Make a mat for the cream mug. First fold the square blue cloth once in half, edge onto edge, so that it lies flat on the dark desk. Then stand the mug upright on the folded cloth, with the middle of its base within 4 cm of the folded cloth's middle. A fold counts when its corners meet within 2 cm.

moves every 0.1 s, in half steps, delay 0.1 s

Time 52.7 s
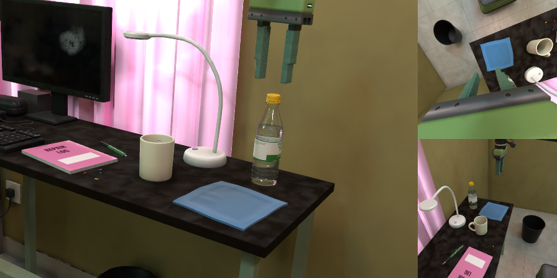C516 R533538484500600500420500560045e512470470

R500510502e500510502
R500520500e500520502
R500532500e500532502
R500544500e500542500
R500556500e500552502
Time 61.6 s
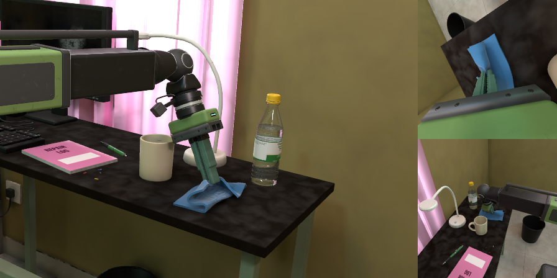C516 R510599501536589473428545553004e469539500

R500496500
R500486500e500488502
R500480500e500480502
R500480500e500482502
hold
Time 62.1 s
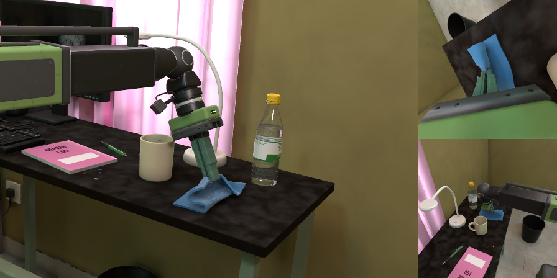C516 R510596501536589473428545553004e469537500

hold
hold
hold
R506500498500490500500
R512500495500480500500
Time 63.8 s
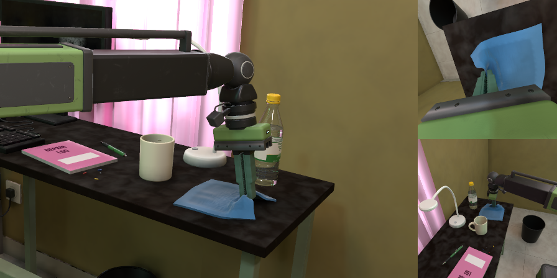C516 R529602492513599494411514544004e501536481

R512506495514500527500
R506502498509500515500
R502500500
hold
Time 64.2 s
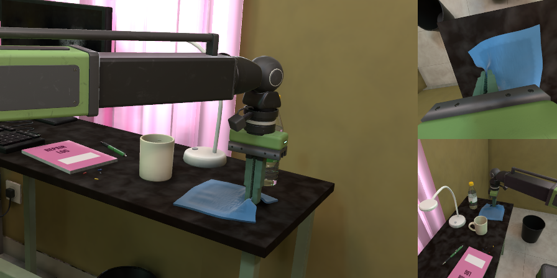C516 R531603491501600500410501544004e510536477

hold
hold
R521500488498500502540
R540500479498500502540
R540500479498500502536
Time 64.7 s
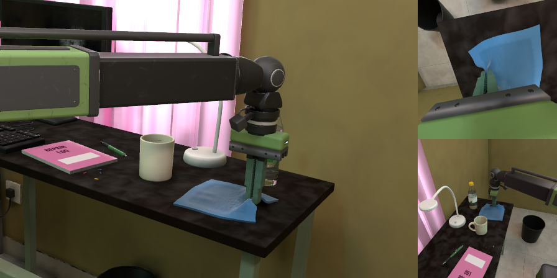C516 R531603491500600500410500544009e511536476

hold
hold
hold
hold
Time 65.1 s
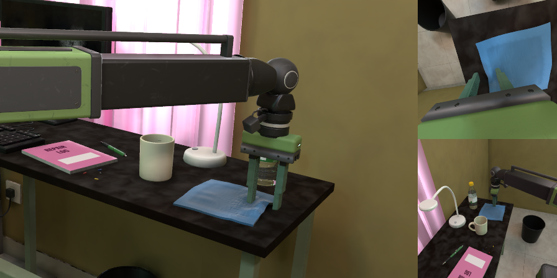C516 R536603488499600499410500544045e516536475

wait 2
R491500517
R485500533502498498500
R485500533
hold
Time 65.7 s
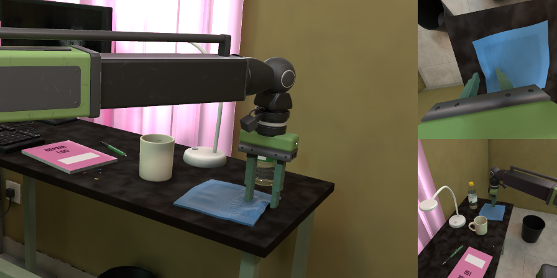C516 R535603492500600500410500543045e514536478

hold
hold
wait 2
R500506500e500508500
R500516500e500516500
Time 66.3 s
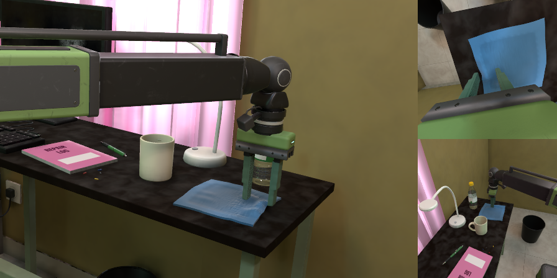C516 R534603493500600500410500543045e513536478

R500520500e500522500
R500516500e500516500
hold
hold
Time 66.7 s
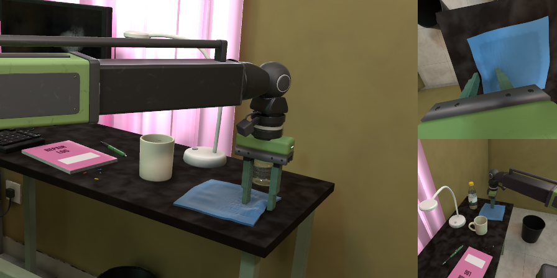C516 R534606493500600500410500543045e513539478

hold
R500500500500500500460
R500500500500500500460
R500500500500500500490
R502500500500500500490
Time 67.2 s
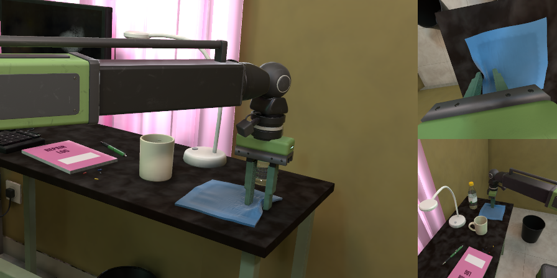C516 R534606493500600500410500543023e514539478

R500500500500500500490
R502500500500500498490
R500500500500500498491
R500500500498500500491
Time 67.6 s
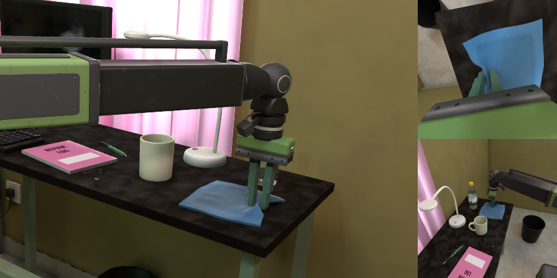C516 R534606493500600501410500543017e514539478

R500500500498500500495
R500502500500500500495
hold
hold
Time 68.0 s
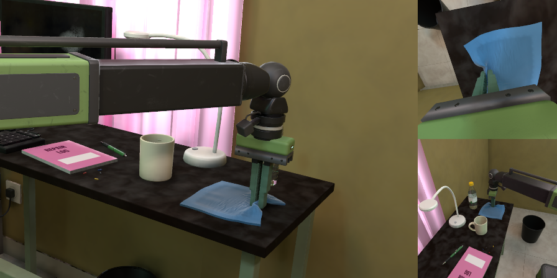C516 R534606493500600500410500543006e514539478

R502500500498500498500
R502500502491502487500
R502496502484502473500
R500488502479502462490
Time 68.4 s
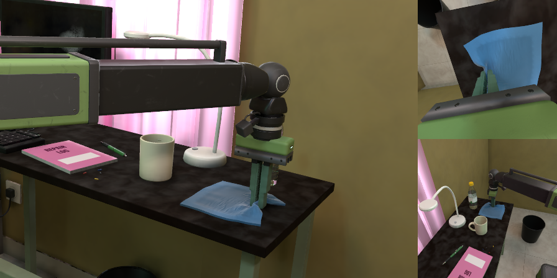C516 R534606493502600500410502543006e513539479

R496480502478500456500
R489474507478500456500
R475470512481500459500
R452472524483500467500
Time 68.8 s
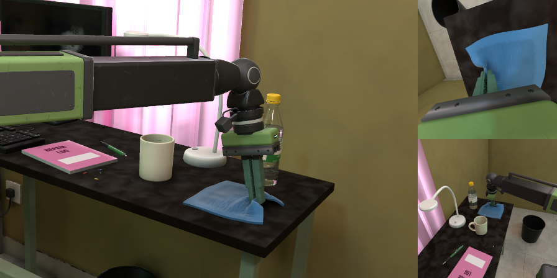C516 R533603493527595487414530542005e494539487

R427476538488500477500
R409482545493500485500
R407488547495500490500
R432492533
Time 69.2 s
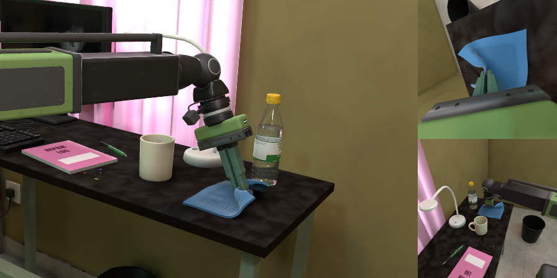C516 R523600498539590481419543540005e480539493

R463496519
hold
hold
hold
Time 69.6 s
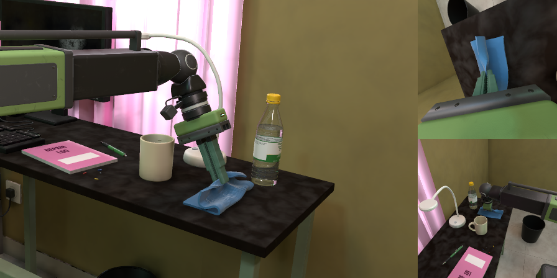C516 R515599503540589480420545539005e471539497

R500500500
hold
R518500497498502500500
R547498490494508500500
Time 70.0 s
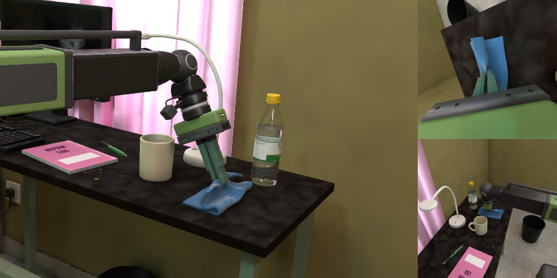C516 R515599503540589480420545539005e471539497

R557498490494510500500
R542500493
R508500503
R477498516
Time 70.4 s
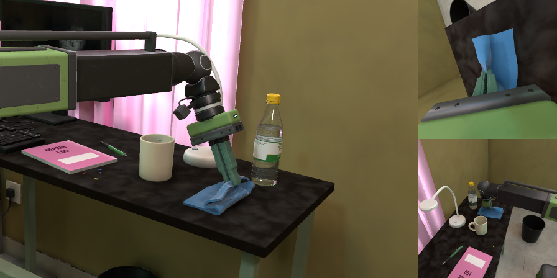C516 R522599501539589476421545542005e479539499

R467498521
R475498516
hold
hold
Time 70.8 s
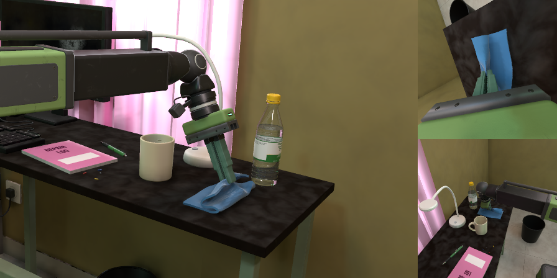C516 R518598504539589476422546542005e476539501

hold
hold
R500500500
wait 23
R490500505500500500530
R481502512
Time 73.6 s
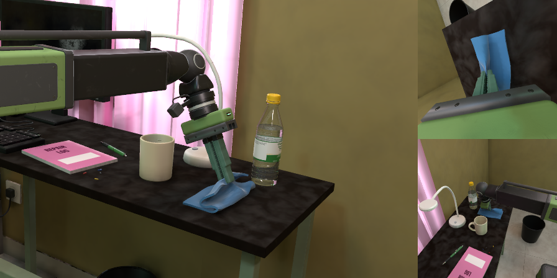C516 R518599504539589476421546542008e475539501

R469504518502500504500
R466508523505500508500
R460510525507500510500
R460512525507500510500
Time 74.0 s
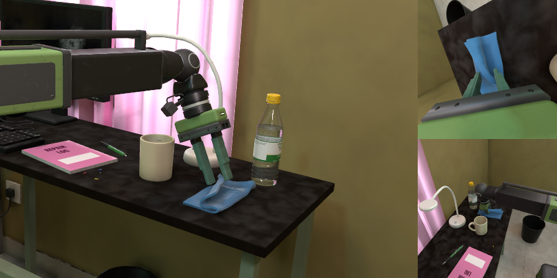C516 R513599507537590477420543542035e473539502

R469508518
hold
hold
hold
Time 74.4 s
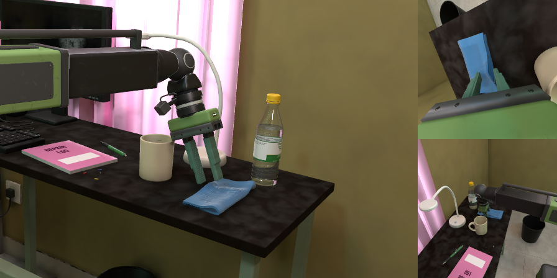C516 R508601510533592480419539543035e470539504

hold
R500498500
R500486500e502486500
R500470500e502470500
R500450500e498456502
R500434500e494446504
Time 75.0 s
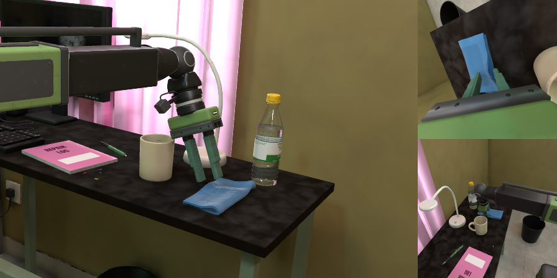C516 R508599510533592480419539543035e470537504

R500428500e494442504
R500430500e496442504
R500430500e498442502
R500432500e500442502
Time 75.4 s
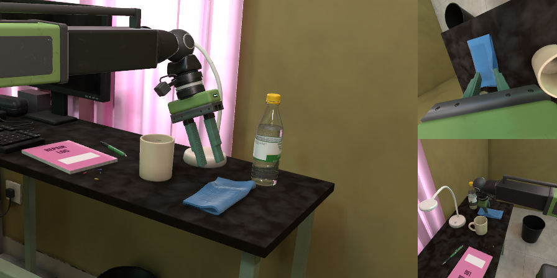C516 R508588510535591479420541543035e469525504

R500432500e500442502
R500438500e504442500
R500448500e508444497
R500466500e508462497
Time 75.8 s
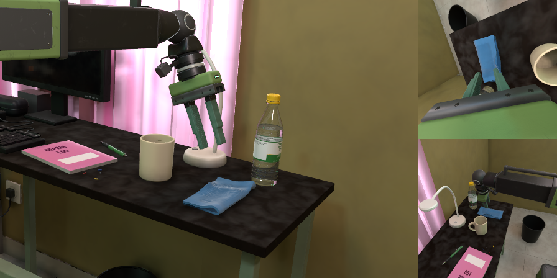C516 R508579510535591479419541543035e469518504

hold
hold
hold
R508510493512500505520
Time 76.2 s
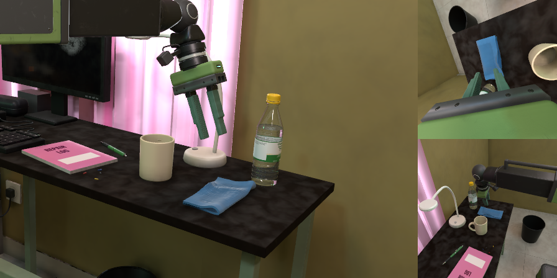C516 R508575510533592480419539543035e470513504

R515518487525500512500
R523520480533500515500
R523518480537500517500
R523512480539500517500
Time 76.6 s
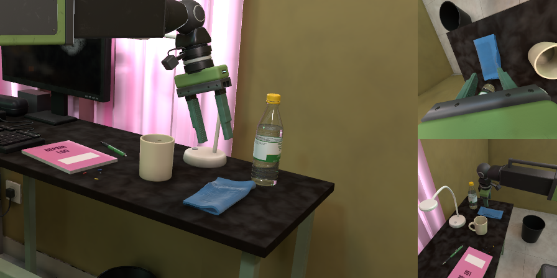C516 R510577508529595489417530547055e474513496

R525506480539500517500
R524500478539500517500
R523496480535500517500
R517494487525500512500
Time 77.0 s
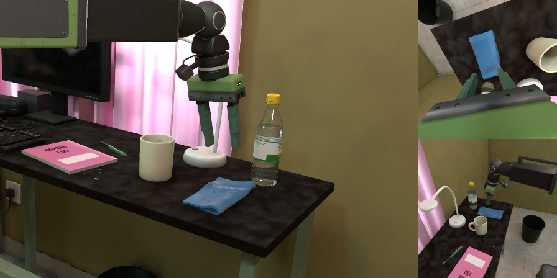C516 R514578504518597514415508552055e485513477

R510496493515500507500
hold
hold
hold
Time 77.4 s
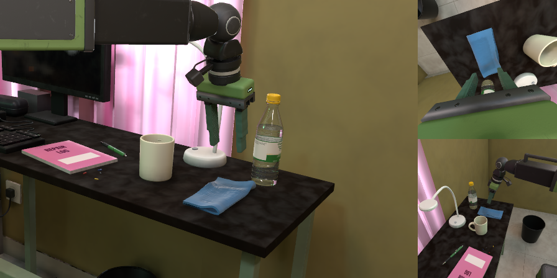C516 R516578503513597522415500552055e488513472

hold
R500504500
R500514500e498514500
R500532500e498532500
R500550500e500546502
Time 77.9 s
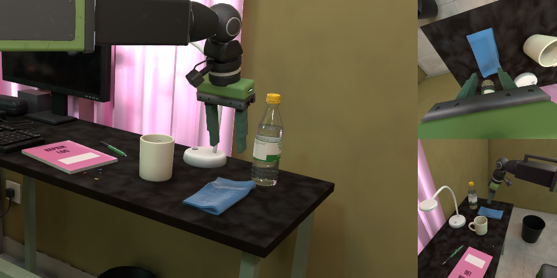C516 R516578503513597522415500552055e488514472

R500566500e502556506
R500570500e502558506
R500572500e502558506
R500570500e502558504
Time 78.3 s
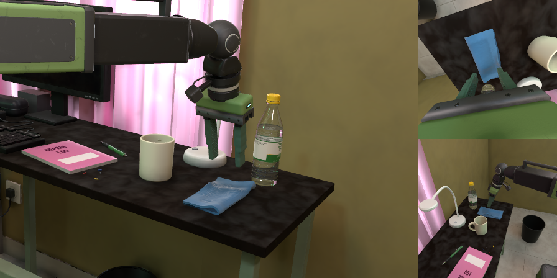C516 R516588503513597521415500552055e488525473

R500570500e500558502
R500568500e500558502
R500564500e498558498
R500554500e496556494
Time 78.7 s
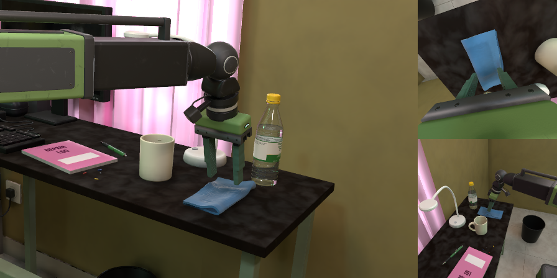C516 R516598503513597521415500552055e488535473

R500538500e496538494
R500518500
hold
hold
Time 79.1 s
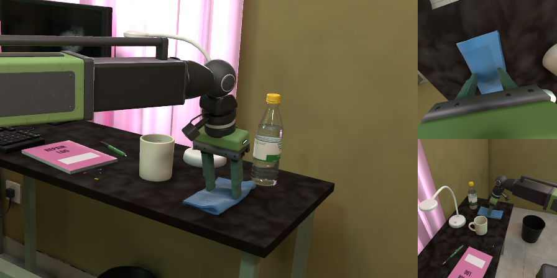C516 R516604503513597522415500552054e487539472

R509500513
R516500529
R523500540500502500500
R527500544
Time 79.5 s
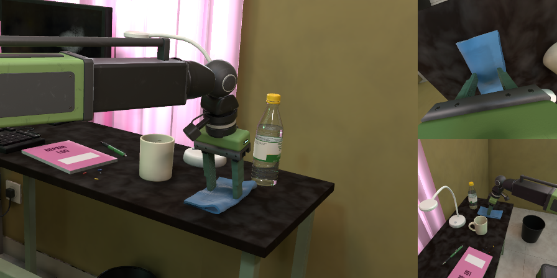C516 R517604505513597522415500552054e489539474

R527500544
R529500544
R528500546
R528498546
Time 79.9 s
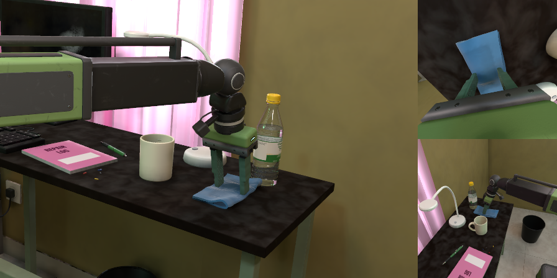C516 R521604512513597522415500553054e493539481

R528500546
R527500542
R520500531
hold
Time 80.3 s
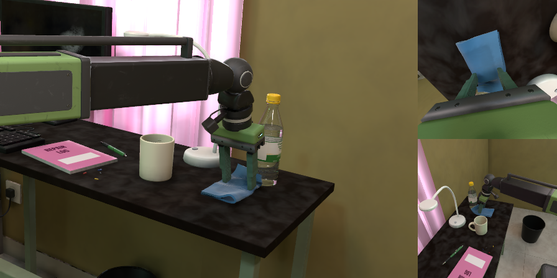C516 R526604520513597522415500553054e499540490

hold
hold
hold
R500496500
R500484500e500484502
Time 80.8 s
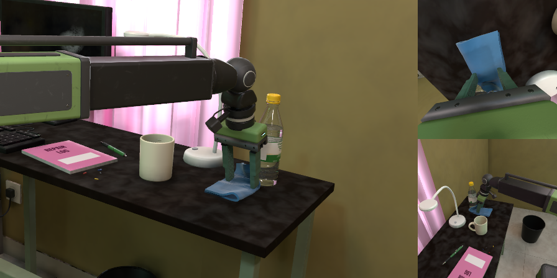C516 R527604521514597522415500553054e499539490

R500468500e500468502
R500450500e498454498
R500434500e496446496
R500430500e496442494
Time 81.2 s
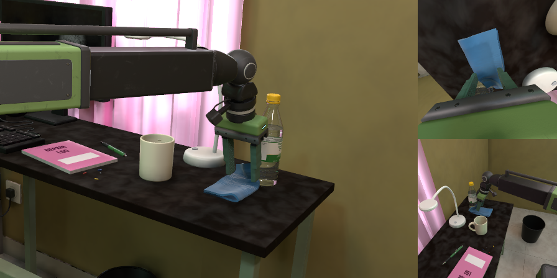C516 R527599521514597522415500553055e499535490

R500430500e498442496
R500428500e498442498
R500432500e500442500
R500432500e500442500
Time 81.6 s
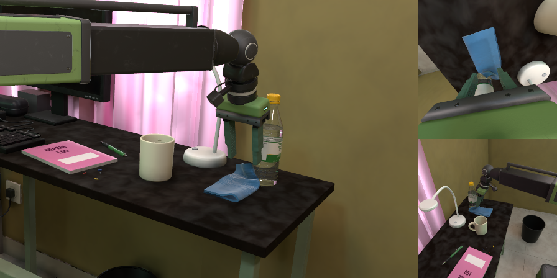C516 R527589521514596523415500553055e499525489

R500434500e502442502
R500444500e505442508
R500460500e504458506
hold
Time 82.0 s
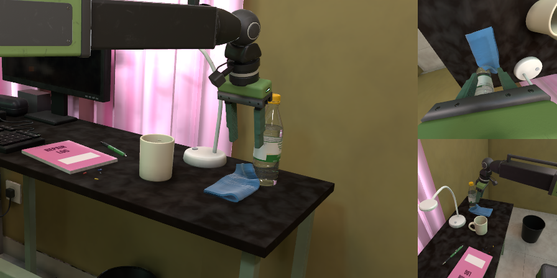C516 R527579521514596522415500553055e499516490

hold
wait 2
R500504500
R500514500e500514502
R500530500e500530502
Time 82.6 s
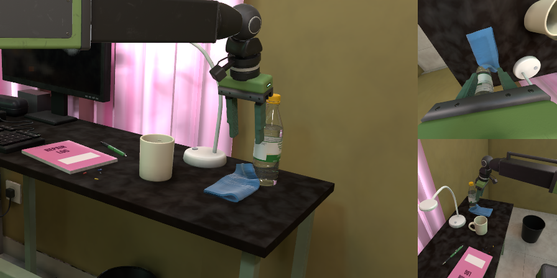C516 R527578521514597522415500553055e499513490

R502548500e502544504
R502564500e505554508
R500570500e505558508
R500570500e502558506
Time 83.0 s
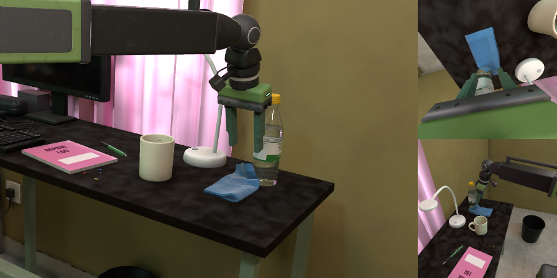C516 R527584521513597522415500553055e499519490

R500572500e502558504
R500570500e502558504
R500570500e500558502
R500566500e500558500
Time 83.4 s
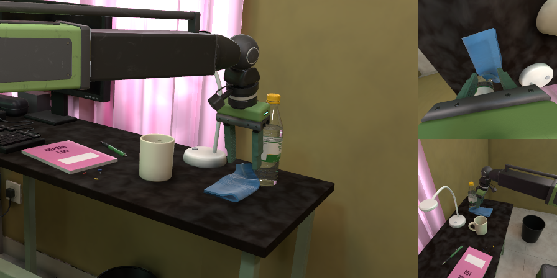C516 R527594521513597521415500553055e500529491

R500556500e496558496
R500540500e496542496
hold
hold
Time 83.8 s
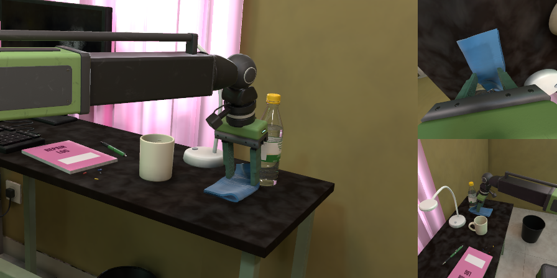C516 R527604521514597522415500553055e499539490

hold
R500500498
R491500487500498500500
R482500473
R475500462
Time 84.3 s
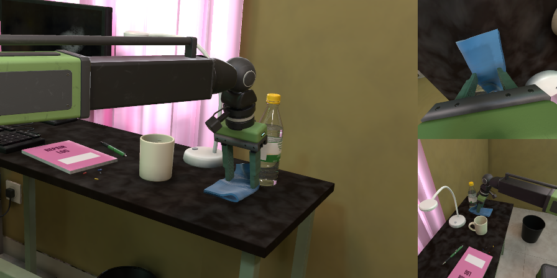C516 R527604521514597522415500553055e499539490

R473500458
R473500456
R473500456
R473500456
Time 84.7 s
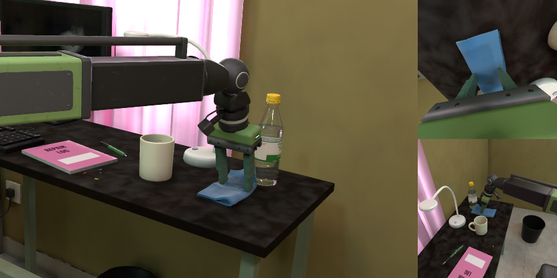C516 R522604513514596522415500552055e493539481

R473500456
R473500456
R475500458
R482500469
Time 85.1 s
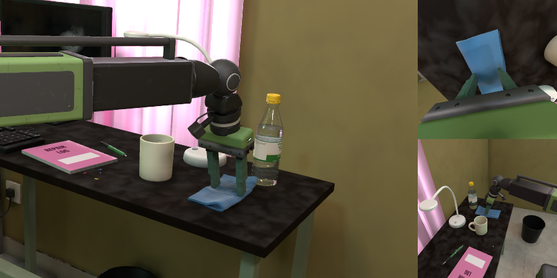C516 R518604506514596522415500552055e488539474

hold
hold
hold
hold
